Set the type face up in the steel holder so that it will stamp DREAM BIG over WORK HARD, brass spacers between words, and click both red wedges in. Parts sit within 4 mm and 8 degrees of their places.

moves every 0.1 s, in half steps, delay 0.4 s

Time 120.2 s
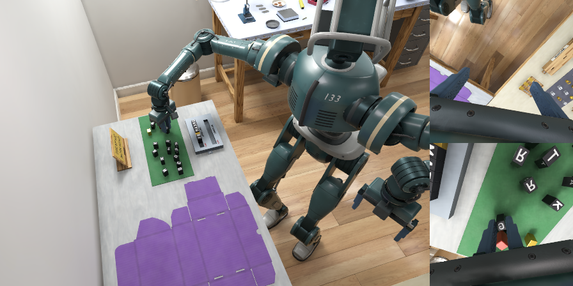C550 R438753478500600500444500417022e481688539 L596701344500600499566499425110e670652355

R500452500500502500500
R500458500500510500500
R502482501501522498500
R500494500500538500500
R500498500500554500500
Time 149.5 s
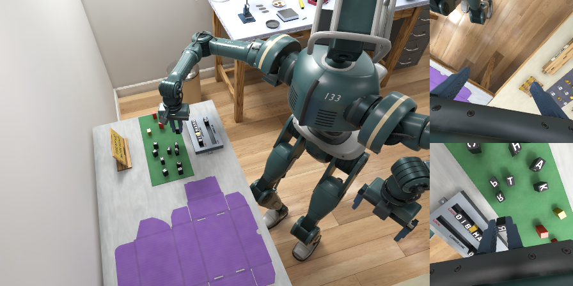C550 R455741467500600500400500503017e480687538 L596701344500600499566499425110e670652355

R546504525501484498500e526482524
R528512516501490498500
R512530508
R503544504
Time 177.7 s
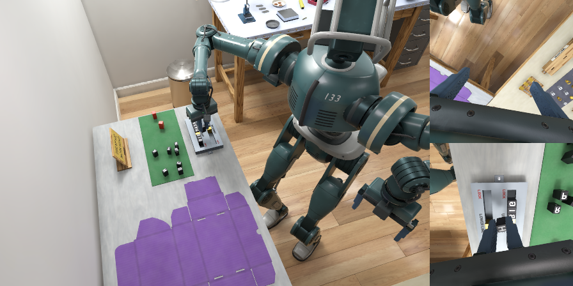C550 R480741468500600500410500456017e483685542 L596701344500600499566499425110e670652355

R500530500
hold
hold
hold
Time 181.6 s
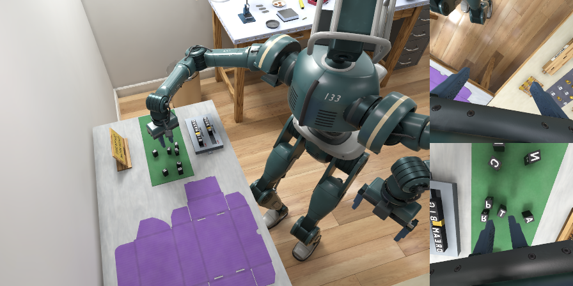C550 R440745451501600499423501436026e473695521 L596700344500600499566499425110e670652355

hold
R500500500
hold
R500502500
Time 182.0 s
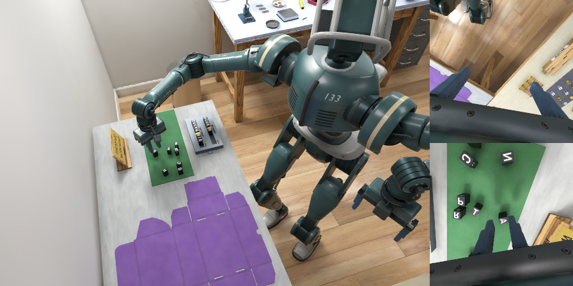C550 R430746447501600499429500430026e470696511 L596701344500600499566499425110e670652355

R500512500
R501522498
R500528500
R500530500
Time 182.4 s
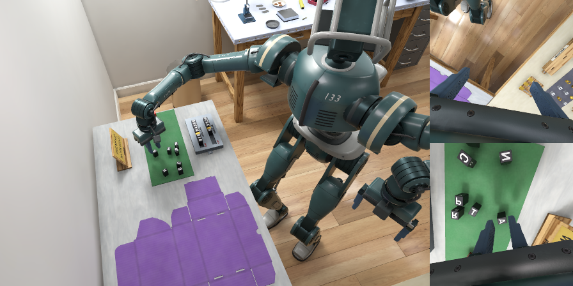C550 R430747447501600499429500430026e470696510 L596701344500600499566499425110e670652355

R500520500
hold
hold
R500500500500500500483
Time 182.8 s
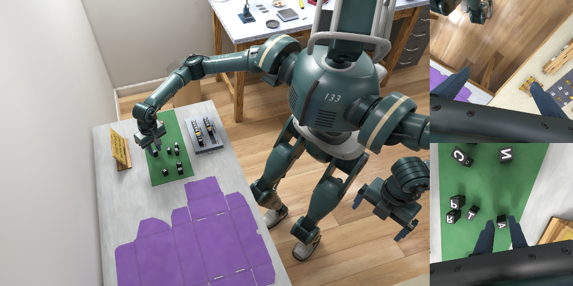C550 R430751447501600499428500430026e471697510 L596701344500600499566499425110e670652355

hold
hold
hold
hold
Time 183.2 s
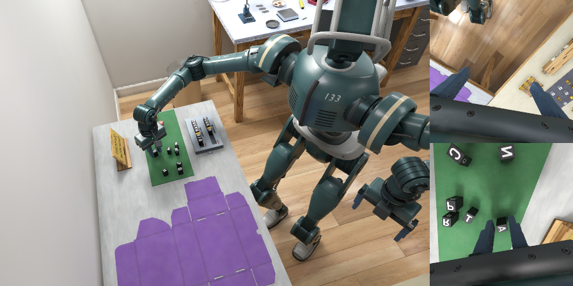C550 R430753447501600499429500430025e471698510 L596701344500600499566499425110e670652355

hold
R500484500
R500468500
R500454500
R502448501
R513458504500502500500
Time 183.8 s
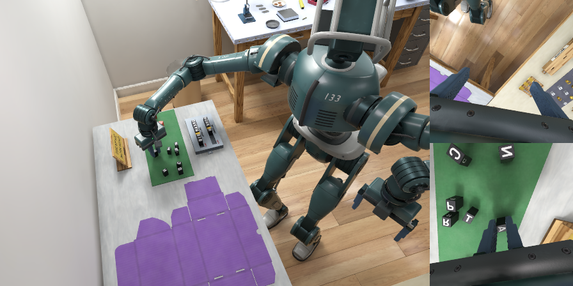C550 R430753447501600499428500430017e471698510 L596701344500600499566499425110e670652355

R526474511500506500500
R547488519500512500500
R567498526501518498500
R586502533501522498500
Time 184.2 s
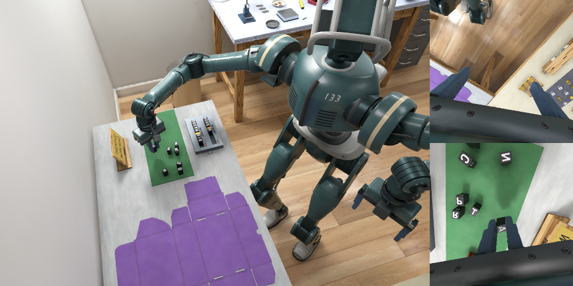C550 R430744447500600499429500430017e470695511 L596701344500600499566499425110e670652355

R597500539500524500500
R603500540500526500500
R605500541501526498500
R605500541501526498500
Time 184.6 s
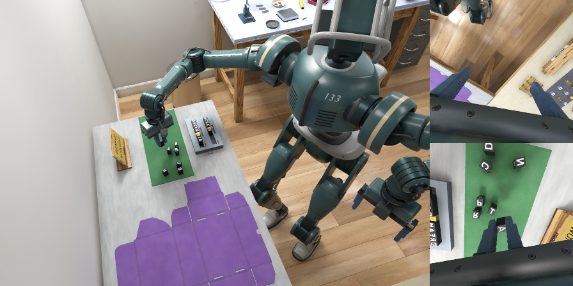C550 R440741450500600499423500436017e472694518 L596701344500600499566499425110e670652355

R603500540499526497500
R590500535499524497500
R574502527501520498500
R551506518500512500500
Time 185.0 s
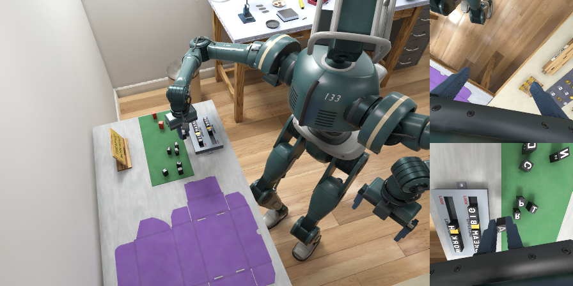C550 R462741459500600500412500452017e478691533 L596701344500600499566499425110e670652355

R530512511500508500500
R513530506
R504542502
R500530500
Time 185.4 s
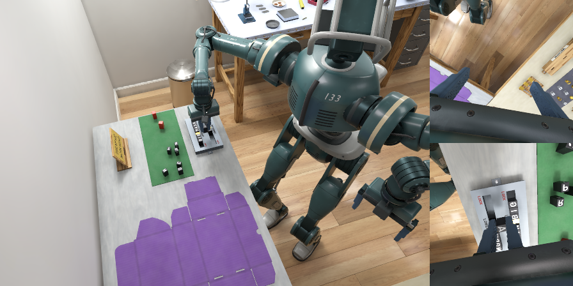C550 R481741467500600500405500468017e483686542 L596701344500600499566499425110e670652355

R500510500
hold
hold
hold
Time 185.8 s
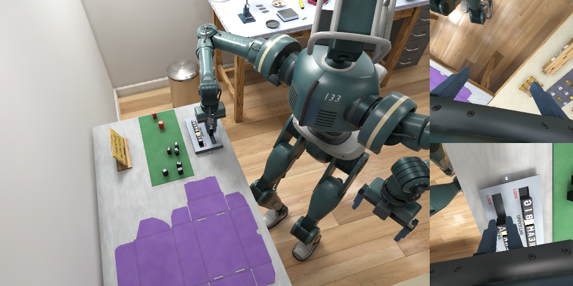C550 R486747469500600500404500472017e484686544 L596701344500600499566499425110e670652355

R497502501
R497506501
R499508502
R500510500
R499510502
R499510502
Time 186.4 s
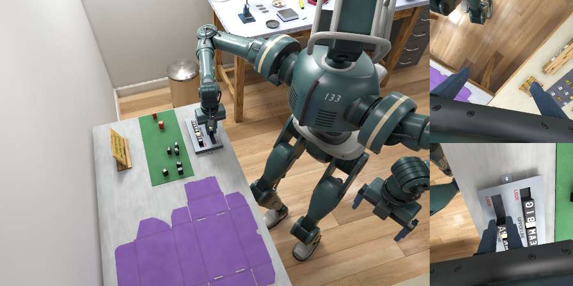C550 R485748469500600500404500472017e485686544 L596701344500600499566499425110e670652355

R499510502
R499510502
R499508502
hold
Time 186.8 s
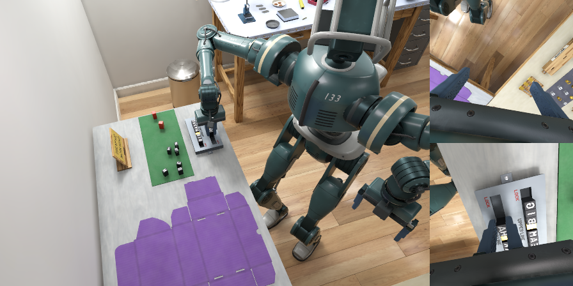C550 R485750469500600500404500472017e485687544 L596701344500600499566499425110e670652355

hold
R500502500500500500510
R500502500500500500504
hold
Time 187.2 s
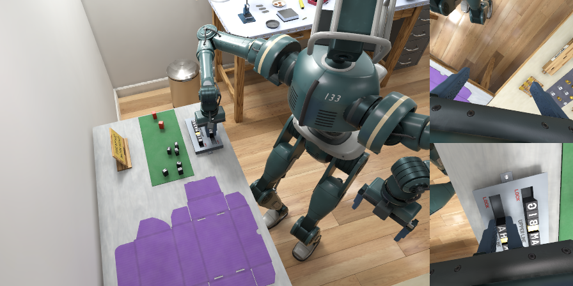C550 R485752469500600500404500472017e485687544 L596701344500600499566499425110e670652355

hold
hold
hold
R500476500
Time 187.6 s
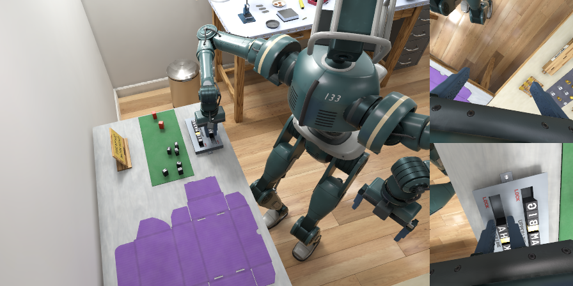C550 R485752469500600500404500472021e485687544 L596701344500600499566499425110e670652355

R500454500
R493462496500508500500
R483482494500522500500
R468494489500540500500
R456500485500554500500
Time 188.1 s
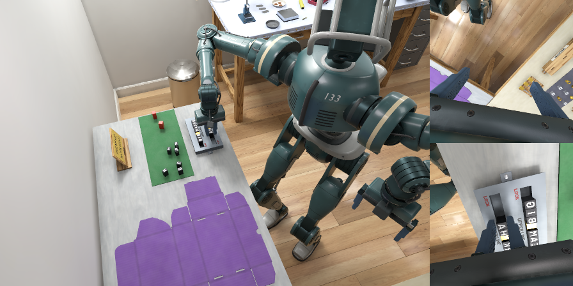C550 R485749469500600500404500472021e485686544 L596701344500600499566499425110e670652355

R443500481500570500500
R435500477500580500500e482512473
R432500475500586500500
R431500477500586500500
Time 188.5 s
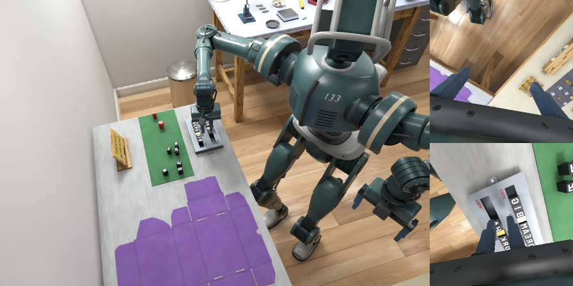C550 R480745467500600500400500493021e484686543 L596701344500600499566499425110e670652355

R434500476499584502500
R434500476499582502500
R441500480500574500500
R452500483500560500500
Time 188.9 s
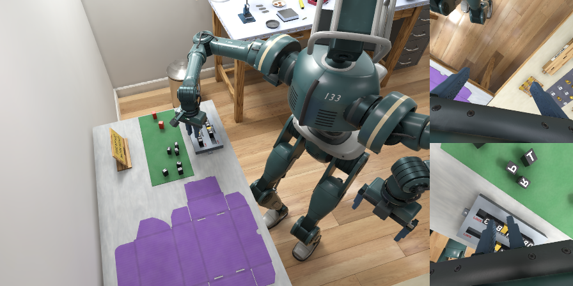C550 R466745463501600500414501551021e480689537 L596701344500600499566499425110e670652355

R468504489499542502500
R481508493499524502500
R492506498502510501500
hold
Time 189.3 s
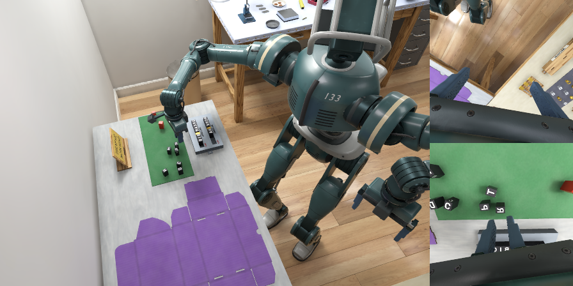C550 R453745458502600500457501590021e477693530 L596701344500600499566499425110e670652355

R500500500499500502500
hold
hold
R500512500
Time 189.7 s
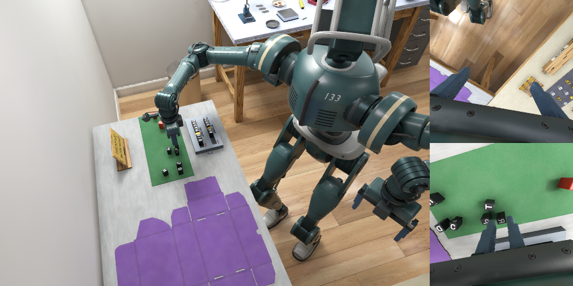C550 R449746457501600500472500596021e476695527 L596701344500600499566499425110e670652355

R500520500
R500514500
hold
hold
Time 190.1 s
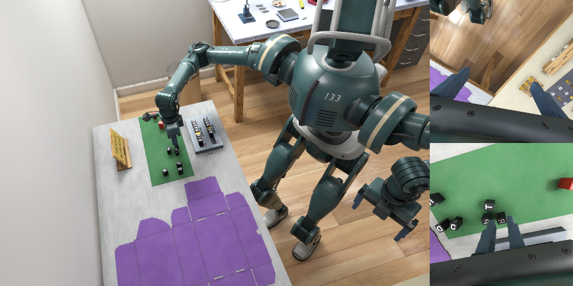C550 R449747456500600499472501596021e476695527 L596701344500600499566499425110e670652355

R500502500
R500506500
R500510500
R500510500
R500510500
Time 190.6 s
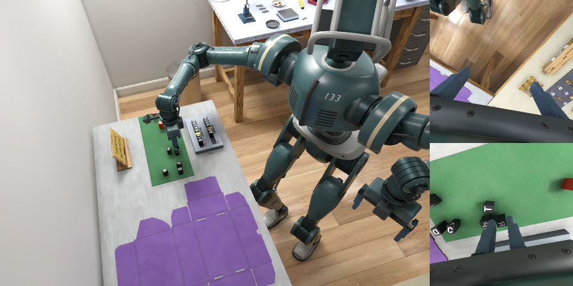C550 R449749457500600499472501596021e476696527 L596701344500600499566499425110e670652355

R500512500
R500512500
R500508500
R500504500
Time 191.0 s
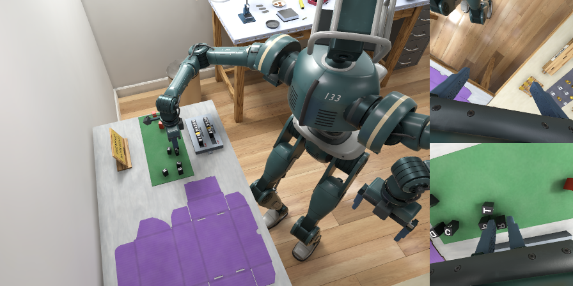C550 R449751457500600499472501596021e476696527 L596701344500600499566499425110e670652355

hold
hold
hold
R500500500500500500488
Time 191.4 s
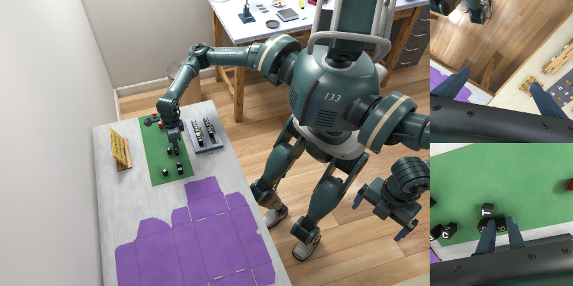C550 R449753457500600499472501596021e476697527 L596701344500600499566499425110e670652355

hold
hold
hold
hold
hold
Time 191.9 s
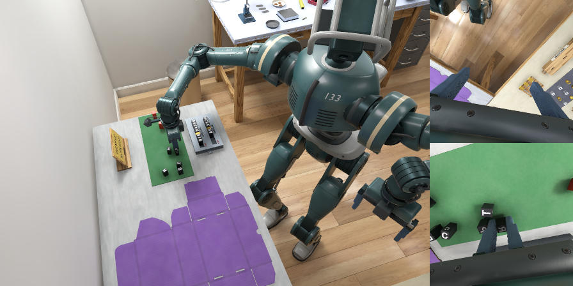C550 R449753456500600499472501596017e476697527 L596701344500600499566499425110e670652355

R500484500
R500468500
R500454500
R502448501500498500500
R508458502501490498500
R516474503500480500500
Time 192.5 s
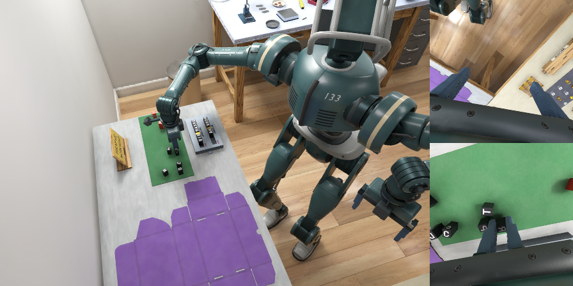C550 R449751457500600499472501596017e476696527 L596701344500600499566499425110e670652355

R532490507500462500500
R547498510500444500500
R558500513500430500500
R566500515501420498500
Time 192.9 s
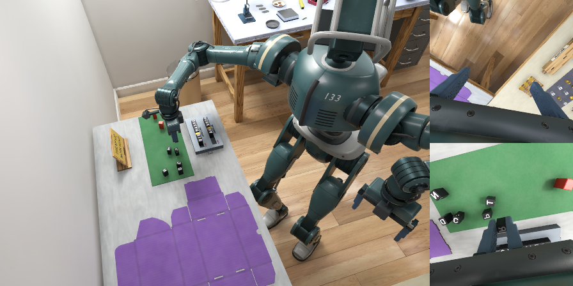C550 R450742457501600500467501594017e476694527 L596701344500600499566499425110e670652355

R571500515501416498500
R571500515500416500500
R570498517500416500500
R568498516501418498500
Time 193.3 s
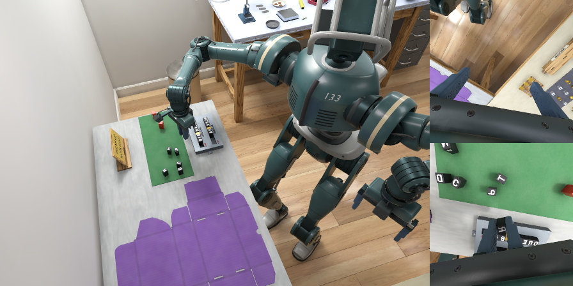C550 R461741459500600499429500570017e478692532 L596701344500600499566499425110e670652355

R561500512501426498500
R548502510501440498500
R534504508500458500500
R520512505500476500500
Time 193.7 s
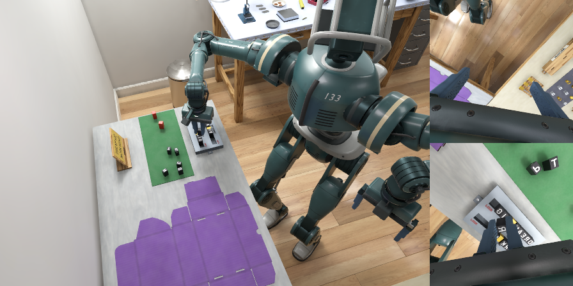C550 R476741463500600500401500514017e481689538 L596701344500600499566499425110e670652355

R510530503500490500500
R502542501
R498530499500500500500
hold
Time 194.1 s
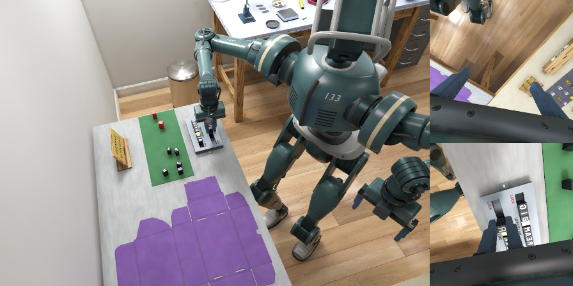C550 R486741465500600500403500474017e482688540 L596701344500600499566499425110e670652355

hold
hold
R500500500
R501502503
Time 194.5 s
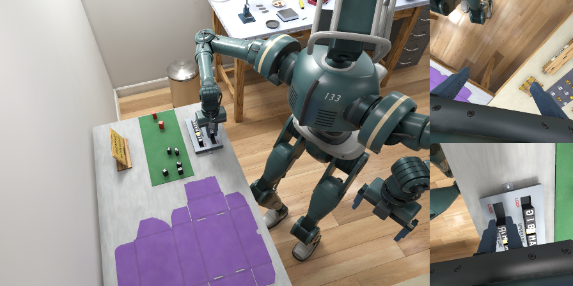C550 R486748465501600500404501471017e482689540 L596701344500600499566499425110e670652355

R501506503
R499510502
R499510502
R499510502
R499510502
R499510502
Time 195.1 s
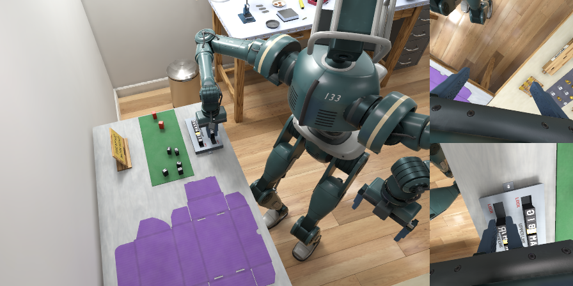C550 R487749465500600500404500471017e483689541 L596701344500600499566499425110e670652355

R499510502
hold
hold
hold
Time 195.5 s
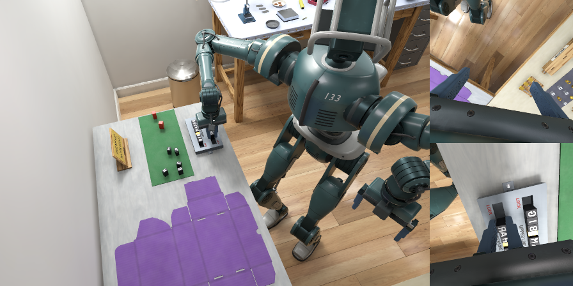C550 R486751466500600500404500471017e483690541 L596701344500600499566499425110e670652355

R500500500500500500510
R500500500500500500509
hold
hold
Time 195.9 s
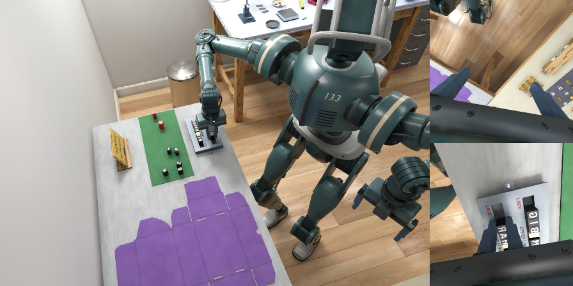C550 R486753466500600500404500471017e483690541 L596701344500600499566499425110e670652355

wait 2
R500476500
R501454498
R494462490500498500500
R483482476e484504479
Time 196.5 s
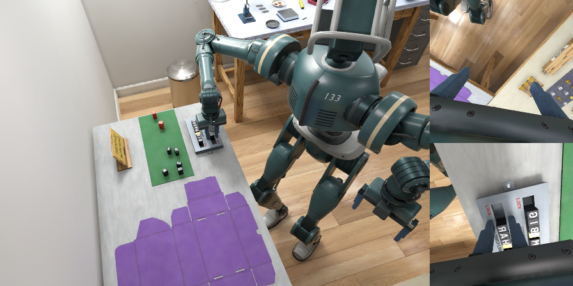C550 R486753466500600500404500471026e483690541 L596701344500600499566499425110e670652355

R467494455500496500500
R454498435500494500500
R442502418500494500500
R434502407500494500500
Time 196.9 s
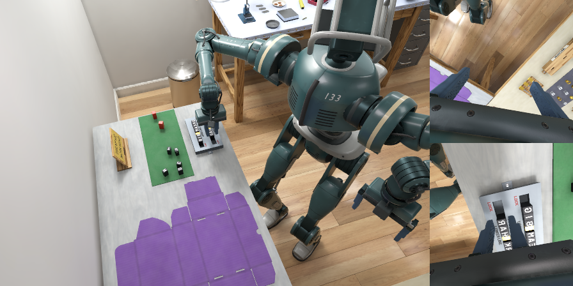C550 R486746465500600500404500471026e483689540 L596701344500600499566499425110e670652355

R431500404500492500500
R431500404499492502500
R439500416499492502500
R449500432499494502500
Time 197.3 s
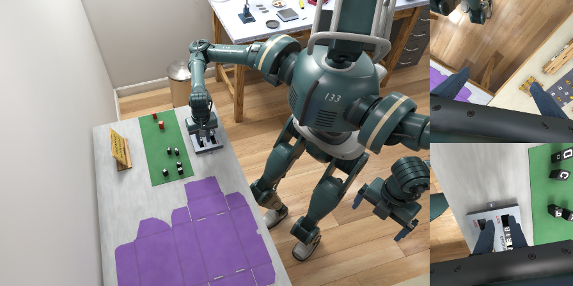C550 R476745452501600500406501467026e476695527 L596700344500600499566499425110e670652355

R465504454
R478510472499498502500
R490508488
R497502496
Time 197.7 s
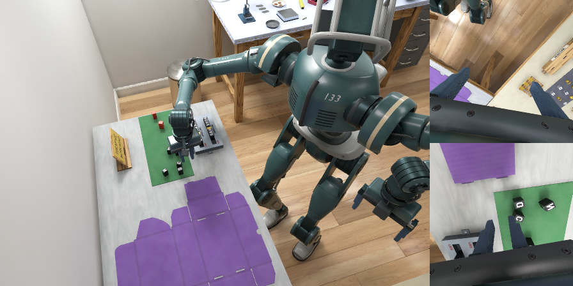C550 R462745431501600500408501462026e471700506 L596701344500600499566499425110e670652355

hold
hold
R500512500
R499522502
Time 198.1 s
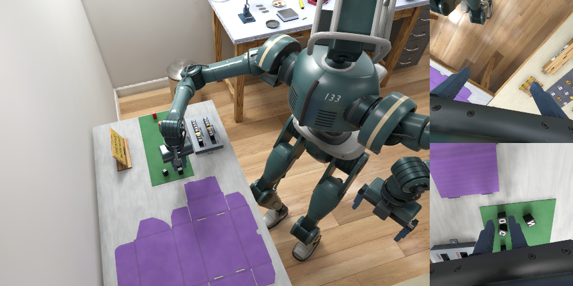C550 R457747424501600500408501460026e470700498 L596701344500600499566499425110e670652355

R499530502
R499530502
R500520500
hold
